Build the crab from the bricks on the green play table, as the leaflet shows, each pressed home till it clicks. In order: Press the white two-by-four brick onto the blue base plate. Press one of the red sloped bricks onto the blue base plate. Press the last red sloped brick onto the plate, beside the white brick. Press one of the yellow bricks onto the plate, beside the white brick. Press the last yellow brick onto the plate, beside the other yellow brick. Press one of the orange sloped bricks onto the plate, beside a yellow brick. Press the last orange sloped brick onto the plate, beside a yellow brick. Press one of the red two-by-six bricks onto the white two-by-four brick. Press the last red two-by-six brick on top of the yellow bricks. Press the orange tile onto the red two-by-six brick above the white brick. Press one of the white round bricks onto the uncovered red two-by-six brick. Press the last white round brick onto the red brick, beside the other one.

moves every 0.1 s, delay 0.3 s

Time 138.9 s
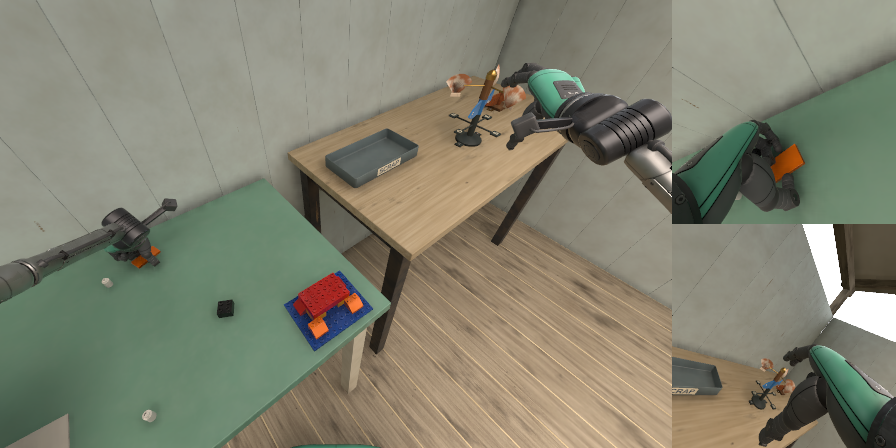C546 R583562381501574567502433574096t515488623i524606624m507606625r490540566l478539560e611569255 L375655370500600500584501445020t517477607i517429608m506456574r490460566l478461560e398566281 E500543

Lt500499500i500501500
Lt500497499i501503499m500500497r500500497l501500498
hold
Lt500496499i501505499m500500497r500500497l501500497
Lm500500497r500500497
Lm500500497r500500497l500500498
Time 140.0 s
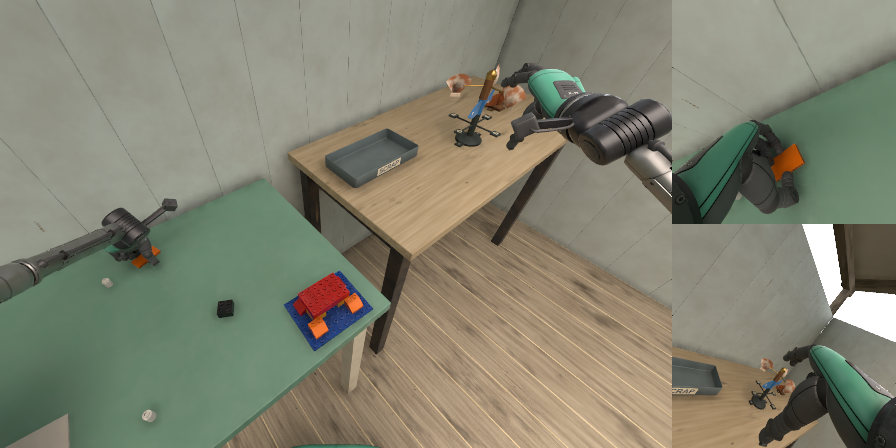C546 R583562381501574567502433574096t515488623i524606624m507606625r490540566l478539560e610569255 L375655370500600500584500445015t517475607i518433608m506456568r490460561l479461555e398566281 E500543

L502467499m500499499r500499498l500499499e481481492
L511459496500501500500e478479488
L525458493500502500500e479481486
L539466489500504500500e483486487
L550479487500505500500e490492491
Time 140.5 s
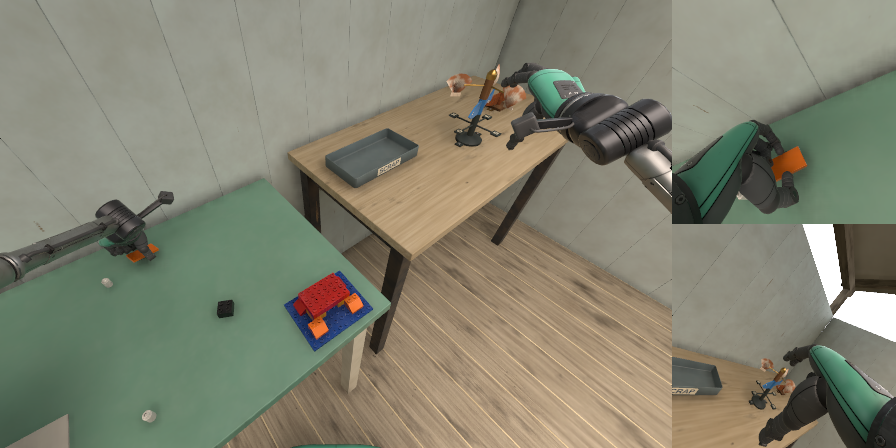C546 R583562381501574567502433574096t515488623i524606624m507606625r490540566l478539560e611569255 L375647370500600500584501445015t517475607i518433608m506456565r490459559l479459553e393562278 E500543

L555490485499506500500
L557497485499506499500
L557500485499506499500
L557500485500505499500
L557500485500505500500e509506509
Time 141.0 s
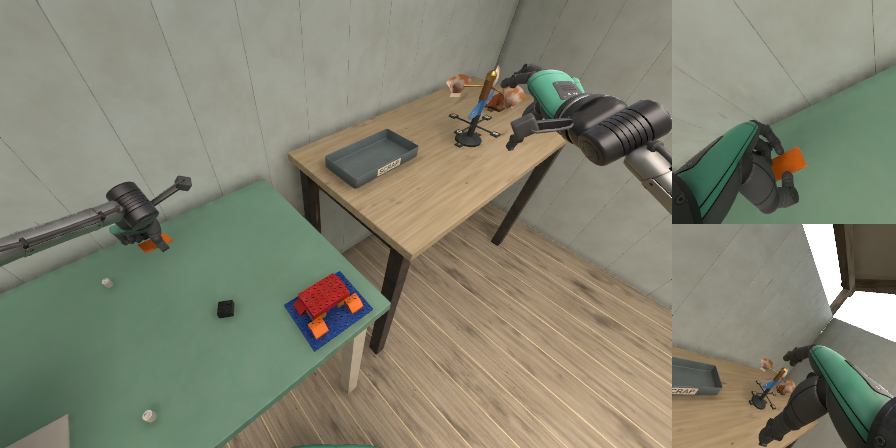C546 R583562381501574567502433574096t515488623i524606624m507606625r490540566l478539560e611569255 L395633364499600501580501439016t517475607i518433608m506455564r490458558l479459553e386556273 E500543

L556500485500506500500e511506511
L557500485499506500500e514508512
L556499485499506500500e517510513
L556500485499506500500e519511514
L556500485500505499500e522511515
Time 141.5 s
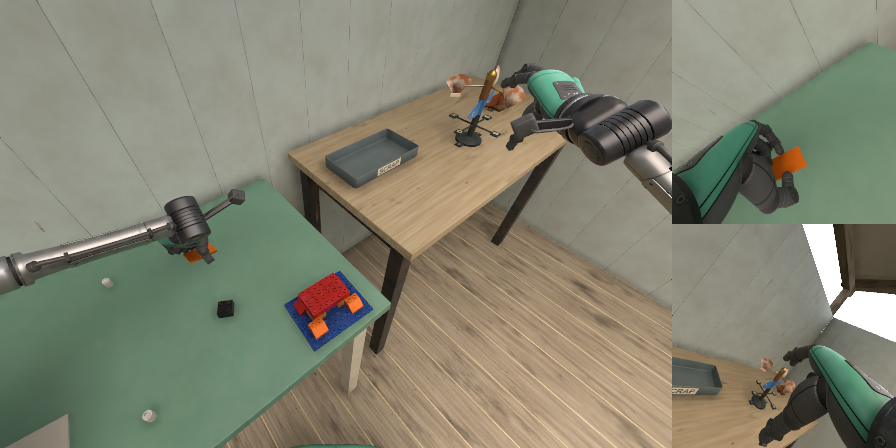C546 R583562381501574567502433574096t515488623i524606624m507606625r490540566l478539560e611569255 L424633356499600501573501432016t517475607i518433608m506455564r490458558l479459553e389559276 E500543

L556500485500505499500e525511515
L556500485500506500500e528511516
L556500485500506500500e530512516
L555500485500505500500e532512515
L551502487499505500500e533511512
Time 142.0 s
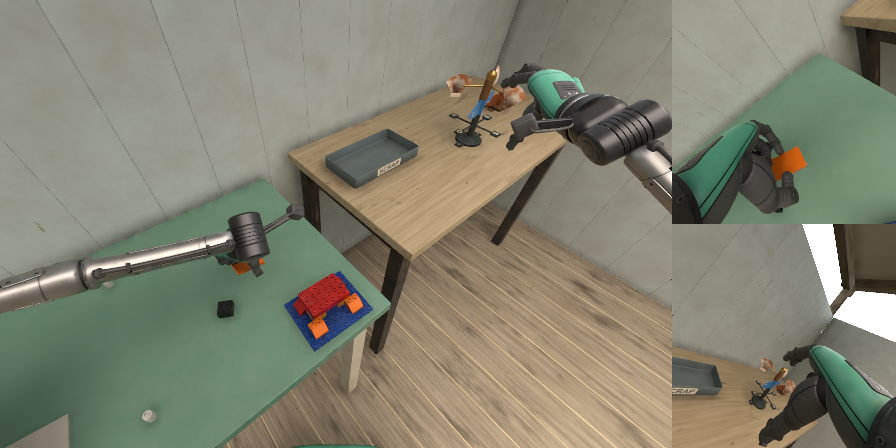C546 R583562381501574567502433574096t515488623i524606624m507606625r490540566l478539560e610569255 L453633348500600500566500425016t517475607i518433608m506455564r490458558l479459553e400565283 E500543

L545505488499505500500e531510509
L536509490500504499500e526509506
L527512492
L517512495500502500500
L508510498
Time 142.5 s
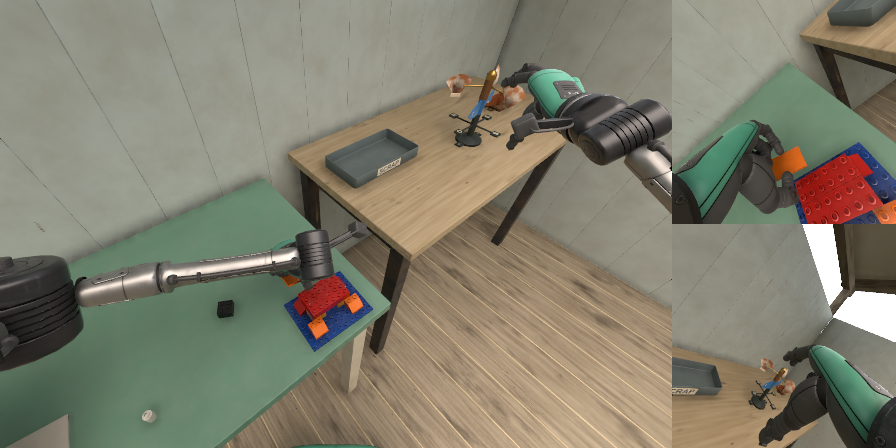C546 R583562381501574567502433574096t515488623i524606624m507606625r490540566l478539560e610569255 L480634340499600500558500419016t517475607i518433608m506455564r490458558l479459553e416570290 E500543

L502507500
hold
hold
hold
hold
